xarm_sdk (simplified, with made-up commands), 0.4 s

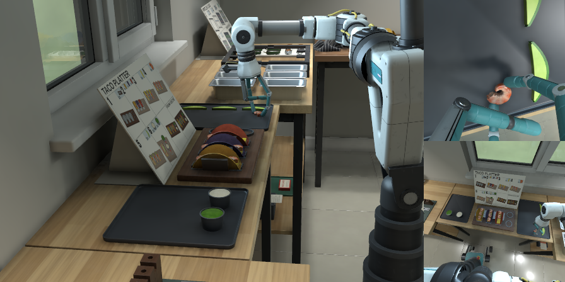R 353 -588 15, -13 -12 -98, -75 -64 17, 54, tips 0 53 154, 20 10 200, -22 12 200. Camera 385 1229 614, 6 -93 -36, -100 -5 -4
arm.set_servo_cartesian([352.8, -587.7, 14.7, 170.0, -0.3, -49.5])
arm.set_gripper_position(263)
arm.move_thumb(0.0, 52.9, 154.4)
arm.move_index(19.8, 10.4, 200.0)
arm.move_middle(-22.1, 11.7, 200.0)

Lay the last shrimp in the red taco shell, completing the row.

arm.set_servo_cartesian([353.4, -584.3, 43.2, 170.2, -0.4, -48.7])
arm.set_gripper_position(190)
arm.move_thumb(0.0, 53.0, 154.2)
arm.move_index(14.7, 9.4, 199.0)
arm.move_middle(-19.5, 11.1, 199.7)
